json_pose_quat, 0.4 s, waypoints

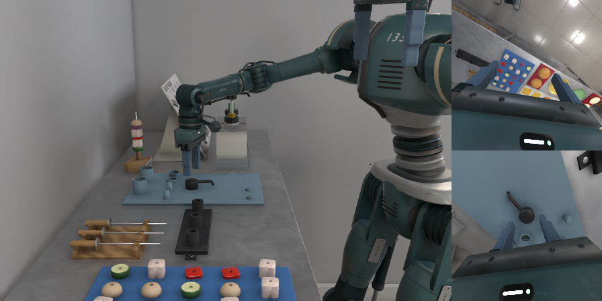R 521 -273 940, 0 -1 -100, 58 81 -1, 51. L 351 348 1294, 0 0 -100, 0 100 0, 110. Base. Camera 763 942 1341, -26 -93 -27, -96 27 0
{"right": {"position": [0.521, -0.273, 0.940], "rotation": [0.001, 0.306, 0.952, -0.007], "gripper": 0.051}, "left": {"position": [0.351, 0.348, 1.294], "rotation": [0.000, -0.001, 1.000, -0.001], "gripper": 0.110}, "base": [0.000, 0.000, 0.000]}

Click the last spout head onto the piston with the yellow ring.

{"right": {"position": [0.522, -0.275, 0.894], "rotation": [0.001, 0.314, 0.949, -0.007]}}
